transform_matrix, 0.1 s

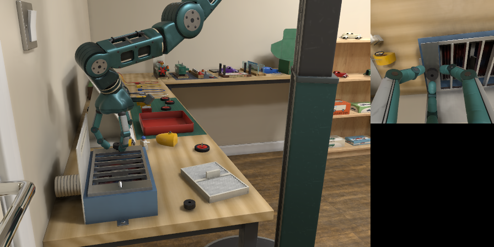R 395 301 86, 0 0 -100, 16 99 0, 37, tips 0 -26 152, 23 13 152, -23 14 152. Base. Camera 20 1047 401, 23 -92 -30, -97 -24 0
matrix: -0.986 0.164 0.003 0.395 0.164 0.986 -0.002 0.301 -0.004 -0.001 -1.000 0.086; gripper: 0.037; thumb: 0.000 -0.026 0.152; index: 0.023 0.013 0.152; middle: -0.023 0.014 0.152
base: 0.000 0.000 0.000

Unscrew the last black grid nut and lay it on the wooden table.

matrix: -0.987 0.163 0.002 0.395 0.163 0.987 -0.002 0.301 -0.002 -0.001 -1.000 0.085; gripper: 0.035; thumb: 0.000 -0.025 0.152; index: 0.022 0.012 0.152; middle: -0.021 0.013 0.152
